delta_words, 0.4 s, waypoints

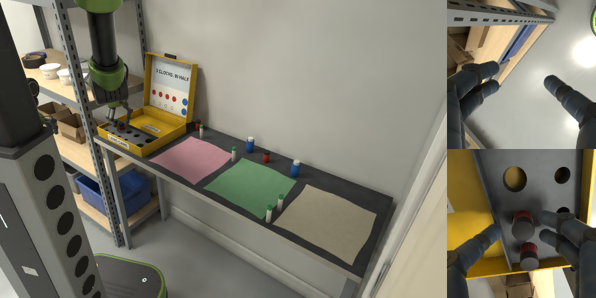R -452 656 1218, 0 100 0, -66 0 -75, 41, tips 0 -31 146, 12 27 146, -12 27 146. L -685 636 1040, 3 88 48, -6 48 -88, 50, tips 0 34 145, 12 -32 147, -12 -32 147. Base. Camera 718, 1 54 84, 100 -2 0

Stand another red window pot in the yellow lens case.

R right 4 up 47 near 1 tipaway 0 close 1t500502500i500500500m500500500 L right 0 tipaway 0 open 1t500500500i500500500m500500500 B500500500
